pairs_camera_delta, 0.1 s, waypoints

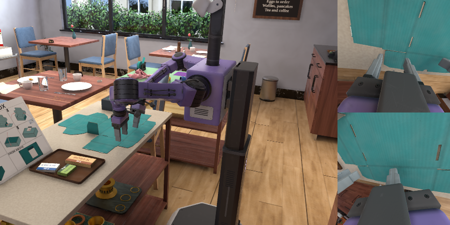R -190 74 1690, -18 98 -3, 29 8 95, 0. L -243 118 1526, -1 89 46, 34 -43 84, 60. Base. Camera 722, 3 -93 -36

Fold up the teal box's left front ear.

R: position x=+15 y=+31 z=+5 rotation rx=-0.3 ry=+0.0 rz=-0.5 | L: position x=+7 y=+41 z=+12 rotation rx=-1.0 ry=+0.1 rz=-0.2 | base forward=+0 left=+0 turn_left=+0.0
